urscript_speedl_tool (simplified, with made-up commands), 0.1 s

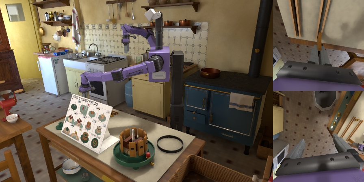R -106 308 1945, 0 100 0, -14 0 -99, 94. L -483 651 1602, -20 97 16, -63 0 -78, 11. Base. Camera 794, -1 35 94, 100 4 0

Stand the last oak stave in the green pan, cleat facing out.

right: speedl(in_tool([0.000, 0.000, 0.000, 0.00, 0.00, 0.00]), a=5)
right: rq_move(0)
left: speedl(in_tool([0.154, 0.082, -0.182, 0.00, 0.00, 0.00]), a=5)
left: rq_move(255)
set_base([0.000, 0.000, 0.00])
